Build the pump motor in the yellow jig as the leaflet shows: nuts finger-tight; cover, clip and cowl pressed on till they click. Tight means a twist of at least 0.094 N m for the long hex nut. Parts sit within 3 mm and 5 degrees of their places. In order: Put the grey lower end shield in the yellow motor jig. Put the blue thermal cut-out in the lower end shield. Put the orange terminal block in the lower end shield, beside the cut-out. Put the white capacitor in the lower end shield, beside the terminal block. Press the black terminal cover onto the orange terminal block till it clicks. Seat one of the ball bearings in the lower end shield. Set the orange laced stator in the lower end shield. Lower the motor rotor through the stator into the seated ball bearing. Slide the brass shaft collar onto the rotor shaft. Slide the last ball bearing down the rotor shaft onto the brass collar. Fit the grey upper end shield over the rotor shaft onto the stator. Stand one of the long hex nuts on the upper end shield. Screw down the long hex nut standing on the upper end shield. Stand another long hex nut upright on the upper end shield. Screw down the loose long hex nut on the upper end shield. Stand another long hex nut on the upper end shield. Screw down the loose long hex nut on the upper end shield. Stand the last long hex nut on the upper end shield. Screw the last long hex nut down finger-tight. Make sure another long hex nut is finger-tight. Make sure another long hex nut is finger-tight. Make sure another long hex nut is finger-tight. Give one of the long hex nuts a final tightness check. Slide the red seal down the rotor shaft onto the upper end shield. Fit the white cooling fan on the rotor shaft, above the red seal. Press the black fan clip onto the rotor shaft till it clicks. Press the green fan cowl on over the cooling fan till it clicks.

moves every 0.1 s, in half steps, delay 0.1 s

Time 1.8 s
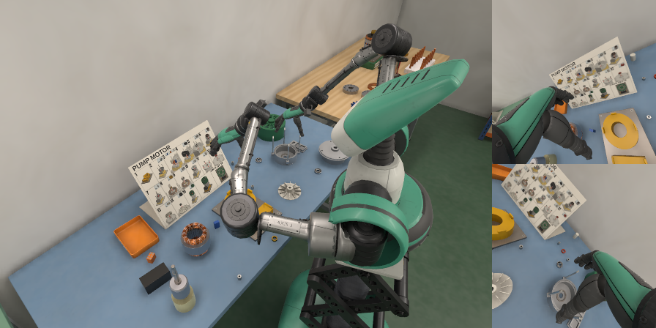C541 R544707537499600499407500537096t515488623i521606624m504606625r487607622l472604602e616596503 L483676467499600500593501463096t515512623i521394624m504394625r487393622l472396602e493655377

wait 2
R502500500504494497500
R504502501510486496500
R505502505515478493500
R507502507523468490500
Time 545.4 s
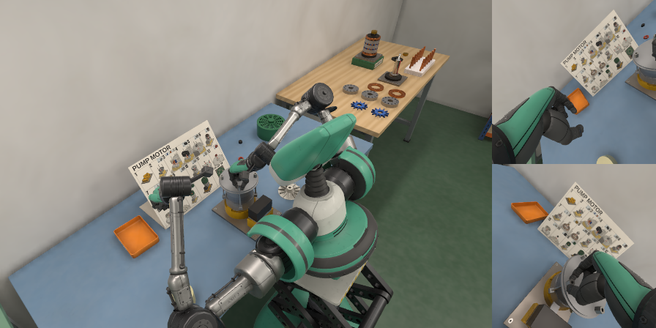C541 R488712458500600500417500555000t514536623i516557625m507544565r490541557l479541552e564650511 L442680404500600500563500422014t515473624i515432626m506456574r490460566l479460559e464689323

R500498500500530500500
R500498502500530500500t508539478r499501499
R500498502500530500500
R502498502500528500500e486484474
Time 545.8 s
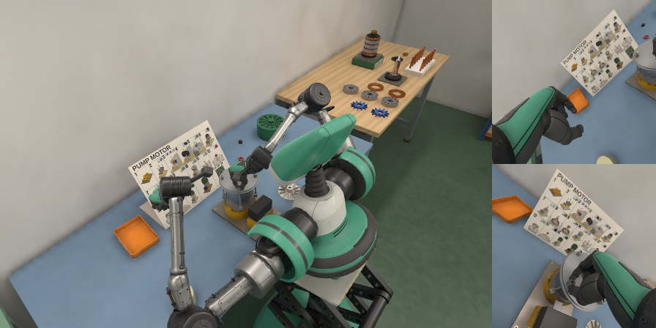C541 R488712457499600500430500572000t511536623i517557625m507545563r490542556l478542551e560648506 L442680404500600500563500422014t515473624i515432626m506456574r490460566l479460559e464689323

R502498502500518500500t511539478i508461475r500501500
hold
hold
R502498502502510498500t513539478
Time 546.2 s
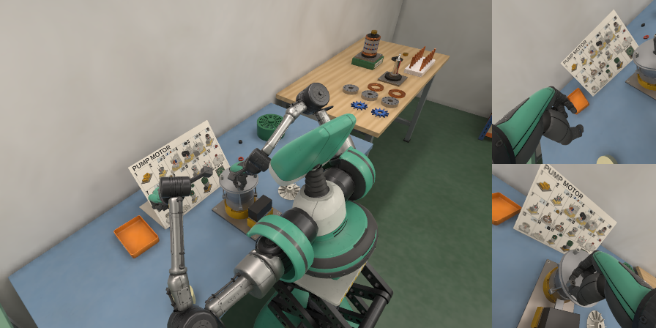C541 R488712457499600500439500579000t510537623i517557625m507545563r490543556l478542551e558646503 L442680404500600500563500422014t515473624i515432626m506456574r490460566l479460559e464689323

R502498502502522498500
R502498502500528500500
R502496502500528500500t514539478
R502496502500528500500
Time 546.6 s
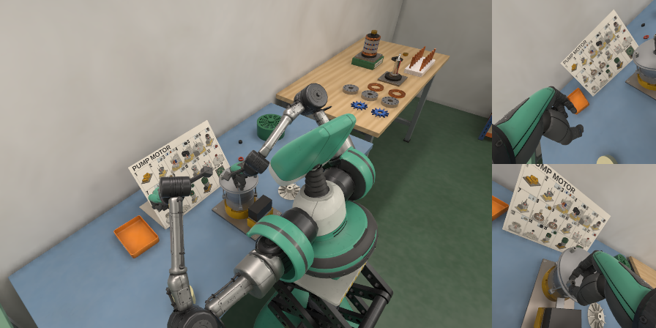C541 R488712457499600500451500587000t510537623i517556625m507545563r490543556l478542551e556645500 L442680404500600500563500422014t515473624i515432626m506456574r490460566l479460559e464689323

R502498502500526500500
R502498502500518500500t516539477i508462475
hold
hold
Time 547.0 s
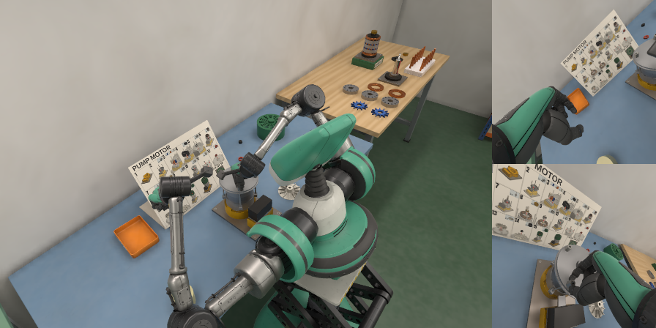C541 R488712457499600500464499593000t509537623i517556625m507545563r490543556l478542551e553644497 L442680404500600500562500422014t515473624i515432626m506456574r490460566l479460559e464689323

Rt513531486i505470484
Rt505511497i501489496
Rt500499500i500501500
Ri500502500
Rt500499500i500502500
Rt501499500i500502500
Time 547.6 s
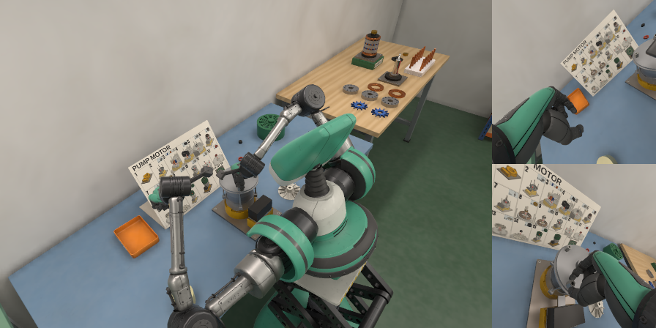C541 R488712458499600500464499593003t509534623i517558625m507545563r490543556l478542551e553644497 L442680404500600500562500422014t515473624i515432626m506456574r490460566l479460559e464689323

R502498500t501495500i499505500m500500502r500499501l500499501
Rt504491500i498509500m500501504r500498504
Rt504493501m500499507r500499504l500499504
Rt504497501i499504500m500499503r500499507
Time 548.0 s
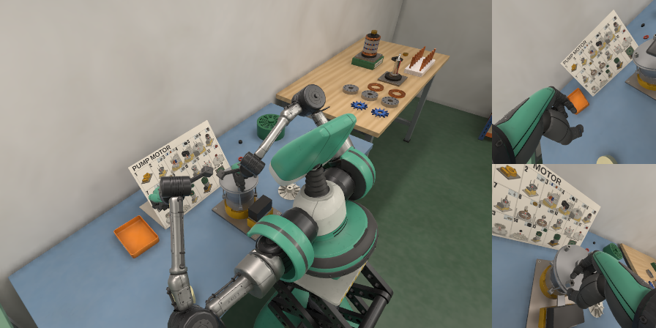C541 R488711458499600500464500593013t511528624i516565625m507545566r490541558l478541552e553644497 L442680404500600500563500422014t515473624i515432626m506456574r490460566l479460559e464689323

Rm500498505l501499506
Rm500499504r500499505
Rt501500500m500499504r500500502l501499504
Rr500500501
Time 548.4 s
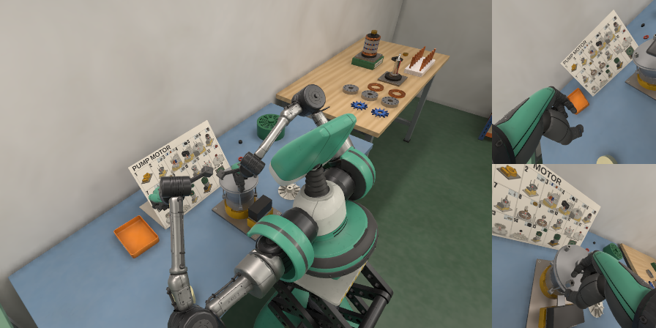C541 R488711458499600500464500593014t514526624i515568625m507543572r490540565l479539558e553644497 L442680404500600500563500422014t515473624i515432626m506456574r490460566l479460559e464689323

Rm499501502
hold
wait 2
R500500500500492500500t501503500i500498500
R500500500500484500500t501508498i501492498m500500499r500500499l500500499
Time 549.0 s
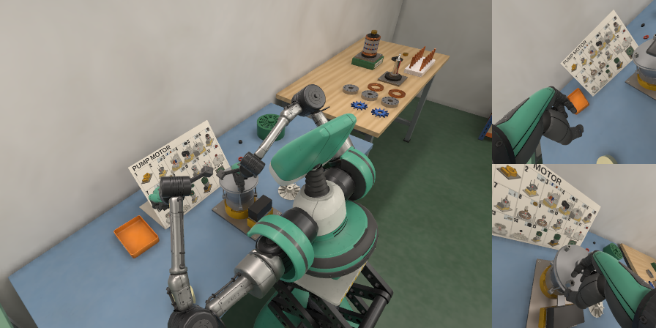C541 R488711458499600500464500593015t515526624i515568625m506544574r490540566l479539559e553644497 L442680404500600500563500422014t515473624i515432626m506456574r490460566l479460559e464689323

R502500500500474500500t500503499i500497499m501500500r500500501l500500501
R500498500500468500500t500499500i499500500
R500498500500464498500m500500501r500500501l500500501
R500500498500462498500
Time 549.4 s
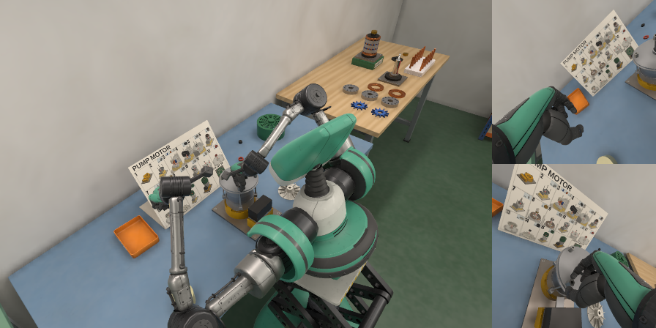C541 R488711458499600500450500586009t515530623i516564625m507544574r490540566l479539560e556645500 L442680404500600500562500422014t515473624i515432626m506456574r490460566l479460559e464689323

R502500498500462500500e524508524
R502500500500466500500
R500498500500474500500
R500500500500482500500
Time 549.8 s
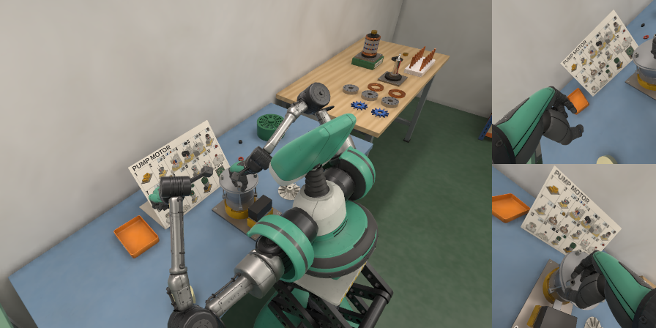C541 R489711457500600500429500570011t515528624i515565625m506544574r490540566l478539560e560647505 L442680404500600500562500422014t515473624i515432626m506456574r490460566l479460559e464689323

hold
hold
hold
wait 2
R500498500498494500500t500505500i501496500
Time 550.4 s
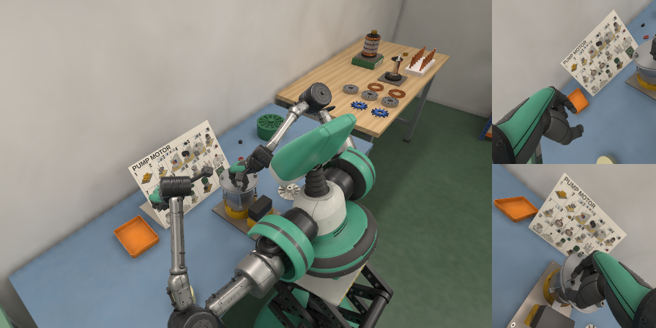C541 R488712457500600500424500565011t515528624i515565625m506544574r490540566l478539560e561648507 L442680404500600500563500422014t515473624i515432626m506456574r490460566l479460559e464689323

R500498500498490502500
R500498500498492502500i500496500
Rt500504500i500496500
Ri500496500
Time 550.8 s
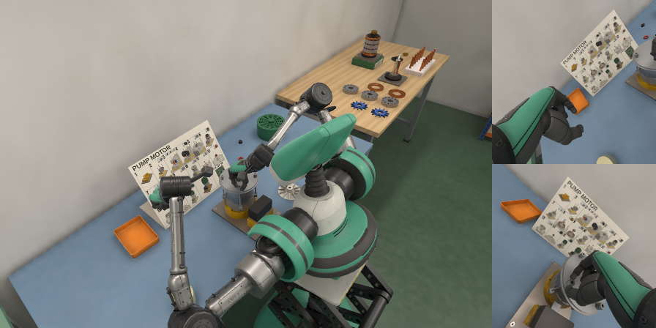C541 R488711457499600500421500561005t515533624i516562625m506544574r490540566l478539560e562649509 L442680404500600500562500422014t515473624i515432626m506456574r490460566l479460559e464689323

Rt500503500i501496500
Rt500500499i500499500
Rt502516494i503484494m500500498r500500498l500500498
Rt504531486i506470485m500500497r500500497l501500497
R502500500t505541477i508461475m500500497
Ri508463476m500500497r500500497l501501497
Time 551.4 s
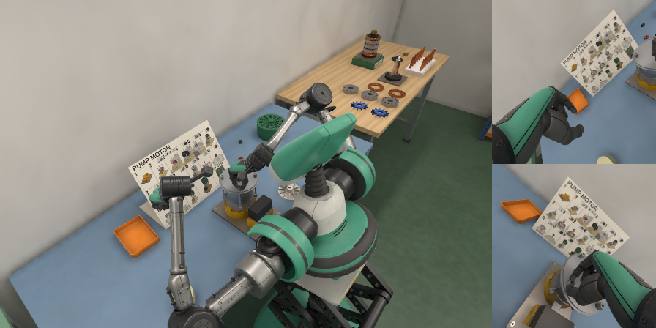C541 R488711457499600499421500561000t515535624i516558625m506544573r490540565l479539558e563649509 L442680404500600500563500422014t515473624i515432626m506456574r490460566l479460559e464689323

Rt506539478i509462476m500500497r500500497
Rm500500497l501500498
Rm500500497r500500497l500500498
hold
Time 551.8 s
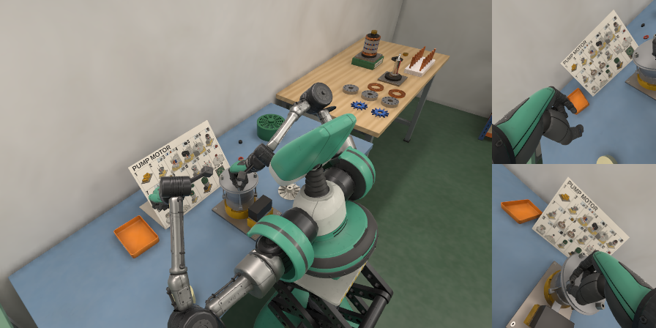C541 R488711457499600499421500561000t515536623i516557625m506544569r490540561l479540555e563649509 L442680404500600500563500422014t515473624i515432626m506456574r490460566l479460559e464689323

Rm500500497r500501497l500500498
R500498500500502498500
R500498500500512498500m500500497r500501498l500501498
R500498500500522500500
R500498500500528500500m500500497r499501498
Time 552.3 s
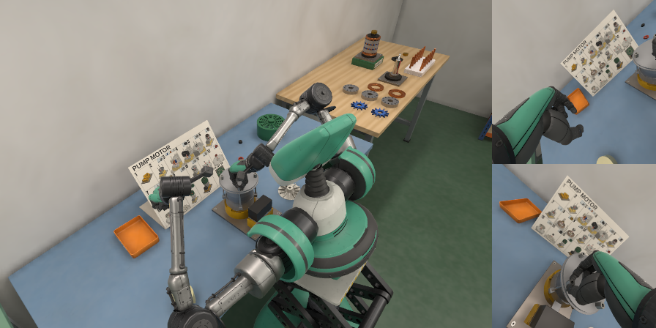C541 R488711457500600499423501563000t515536623i516557625m506544566r490541558l479540553e562649508 L442680404500600500563500422014t515473624i515432626m506456574r490460566l479460559e464689323

R500498502500530500500
R502498502502530500500m500501498r500501499l500501499
R502498502502530500500
R502498502500530500500
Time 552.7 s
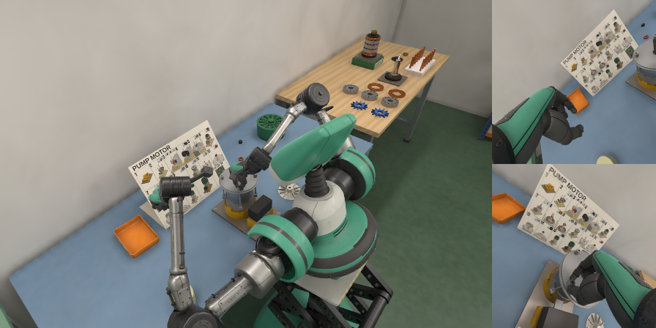C541 R488711457500600500437500578000t513537623i516557625m506545563r490542556l478541551e558647504 L442680404500600500563500422014t515473624i515432626m506456574r490460566l479460559e464689323

R502498502500528500500
R502498502500518500500e493490483
Rt512539478r499501499
hold
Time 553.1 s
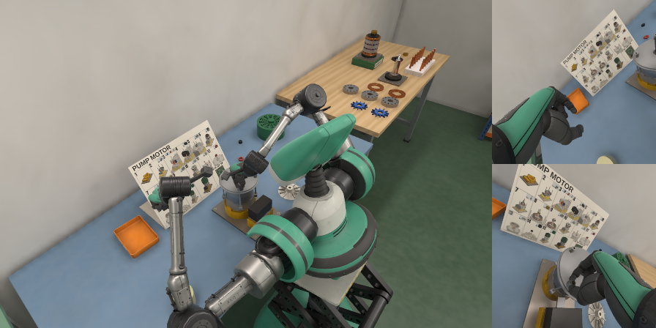C541 R488711457499600500452500588000t510537623i516557625m506545562r490542556l478542551e555645500 L442681404500600500563500422014t515473624i515432626m506456574r490460566l479460559e464689323

hold
R505498503500512498500t514539478
R505498503500522498500
R502498502500528500500
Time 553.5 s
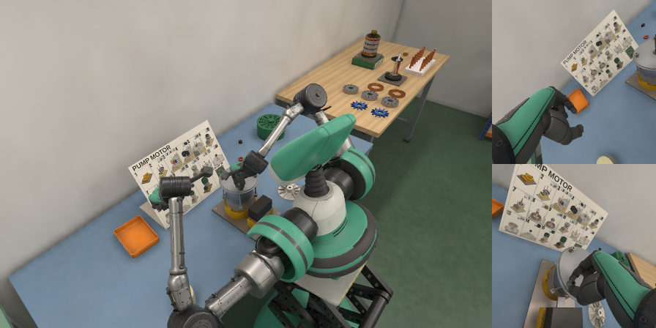C541 R488711457499600499455500589000t510537623i517557625m506545562r490543556l478542551e555644499 L442680404500600500562500422014t515473624i515432626m506456574r490460566l479460559e464689323

R504498501500530500500
R504498501500532500500t516540477i508464477
R504498501502530498500
R504498501502530498500
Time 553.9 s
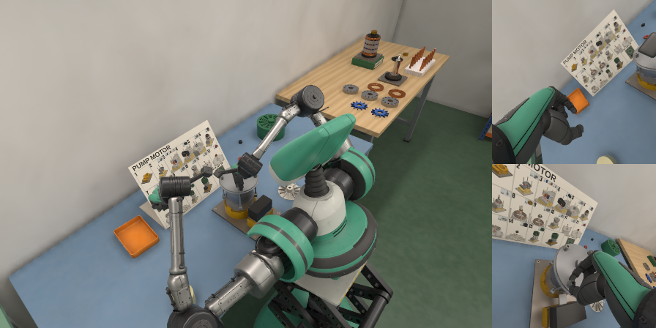C541 R488712457499600499474500596000t509537623i517556625m506545562r490543556l478542551e551644495 L442681404500600500563500422014t515473624i515432626m506456574r490460566l479460559e464689323

R504498501500528500500
R504498501500520500500t519540477
hold
hold
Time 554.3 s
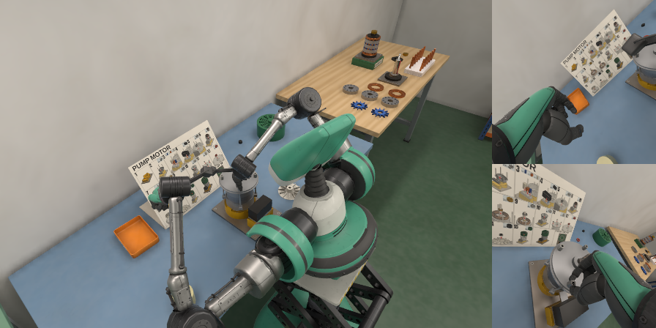C541 R488712457499600500491500600000t508537623i517556624m506545562r490543556l478542551e549644492 L442681404500600500562500422014t515473624i515432626m506456574r490460566l479460559e464689323

hold
R502498500500500500500t521540476i508465478
hold
hold
hold
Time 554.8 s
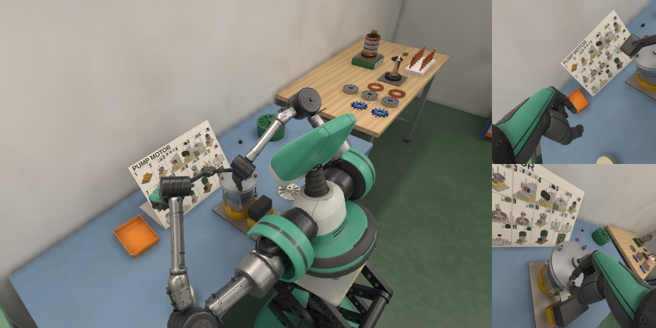C541 R488712457499600500492500600000t508537623i517556624m506545562r490543556l478542551e548644491 L442680404500600500562500422014t515473624i515432626m506456574r490460566l479460559e464689323

R502500500500500500500
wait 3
Rt516530486i504474487
Rt506509497i501492497
Rt500499500i500501500
Rt500498500i499501500
Rt500498500i499502500
